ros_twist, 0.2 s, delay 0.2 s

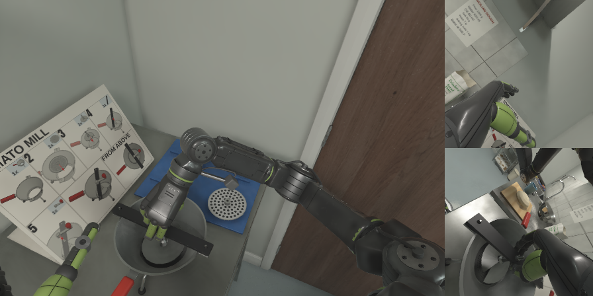R 515 -105 135, 28 6 -96, -16 99 2, 22, tips 15 28 124, 24 66 125, 7 66 125, -10 40 61, -21 40 55. L 497 97 413, 64 -76 12, -75 -65 -10, 96, tips 15 12 123, 21 -106 124, 4 -106 125, -13 -107 122, -28 -104 102. Camera 239 135 727, 35 -64 -68, -84 -54 7

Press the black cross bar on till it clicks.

right_twist: {linear: {x: 0.000, y: 0.000, z: 0.000}, angular: {x: 0.00, y: 0.00, z: 0.00}}
right_gripper: {position: 0.008}
right_thumb: {thumb_x: 0.000, thumb_y: 0.000, thumb_z: 0.000}
right_index: {index_x: 0.000, index_y: 0.000, index_z: 0.000}
right_middle: {middle_x: 0.000, middle_y: 0.000, middle_z: 0.000}
right_ring: {ring_x: 0.000, ring_y: 0.004, ring_z: -0.006}
right_little: {little_x: -0.002, little_y: 0.004, little_z: -0.006}
left_twist: {linear: {x: 0.000, y: 0.000, z: 0.000}, angular: {x: 0.00, y: 0.00, z: 0.00}}
left_gripper: {position: 0.096}
left_thumb: {thumb_x: 0.000, thumb_y: 0.000, thumb_z: 0.000}
left_index: {index_x: 0.000, index_y: 0.000, index_z: 0.000}
left_middle: {middle_x: 0.000, middle_y: 0.000, middle_z: 0.000}
left_ring: {ring_x: 0.000, ring_y: 0.000, ring_z: 0.000}
left_little: {little_x: 0.000, little_y: 0.000, little_z: 0.000}
